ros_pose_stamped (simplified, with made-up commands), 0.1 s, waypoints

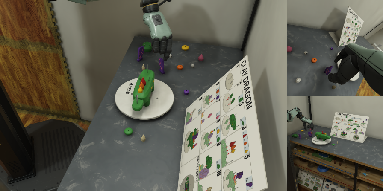R 623 -169 96, 0 0 -100, 3 -100 0, 31, tips 19 22 148, 20 91 150, 8 52 89, -13 48 80. Base. Camera 251 -992 715, 24 68 -69, 94 -34 -1
pose: {position: {x: 0.6229, y: -0.1686, z: 0.0959}, orientation: {x: -1.000, y: -0.015, z: 0.000, w: 0.001}}
gripper: {position: 0.0310}
thumb: {thumb_x: 0.0195, thumb_y: 0.0215, thumb_z: 0.1484}
index: {index_x: 0.0197, index_y: 0.0910, index_z: 0.1499}
middle: {middle_x: 0.0080, middle_y: 0.0522, middle_z: 0.0893}
ring: {ring_x: -0.0134, ring_y: 0.0484, ring_z: 0.0798}
base: {forward: 0.0000, left: 0.0000, turn_left: 0.000}

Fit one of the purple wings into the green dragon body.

pose: {position: {x: 0.6229, y: -0.1686, z: 0.0919}, orientation: {x: -1.000, y: -0.017, z: -0.001, w: 0.003}}
gripper: {position: 0.0307}
thumb: {thumb_x: 0.0195, thumb_y: 0.0213, thumb_z: 0.1485}
index: {index_x: 0.0193, index_y: 0.0908, index_z: 0.1496}
middle: {middle_x: 0.0080, middle_y: 0.0521, middle_z: 0.0893}
ring: {ring_x: -0.0134, ring_y: 0.0484, ring_z: 0.0799}
